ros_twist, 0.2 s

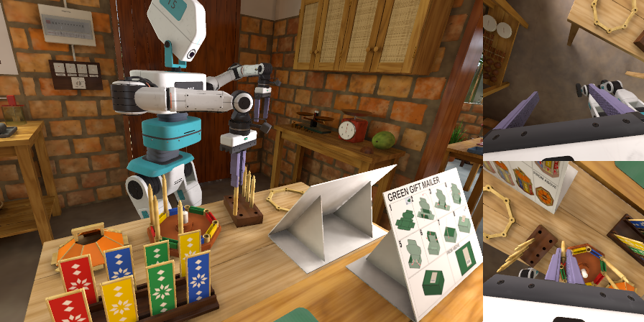R 527 -256 199, 0 0 -100, -17 -99 0, 13. L 350 375 300, 0 0 -100, 0 -100 0, 128. Base. Camera 837 -899 538, -40 85 -35, 90 44 6

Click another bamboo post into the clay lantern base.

right_twist: {linear: {x: -0.088, y: -0.216, z: 0.005}, angular: {x: 0.00, y: 0.01, z: 0.06}}
right_gripper: {position: 0.000}
left_twist: {linear: {x: 0.000, y: 0.000, z: 0.000}, angular: {x: 0.00, y: 0.00, z: 0.00}}
left_gripper: {position: 0.128}
cmd_vel: {linear: {x: 0.000, y: 0.000}, angular: {z: 0.00}}
